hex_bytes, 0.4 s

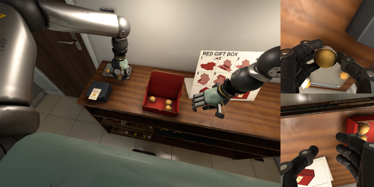R 302 471 248, -12 99 11, -97 -14 20, 31, tips 0 -25 145, 23 24 147, 0 24 147, -23 24 147. L -134 496 482, -17 99 3, -97 -16 -17, 33, tips 0 24 145, 23 -17 146, 0 -28 147, -23 -19 146. Base. Head 11 55. Camera 605, 0 82 57, 100 0 0

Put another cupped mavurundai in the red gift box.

800800800800800800C06800800800800800800800800800800800800D3A6C572A6EF7B9B21DA9800800800800800800800800800800800800800800800800800
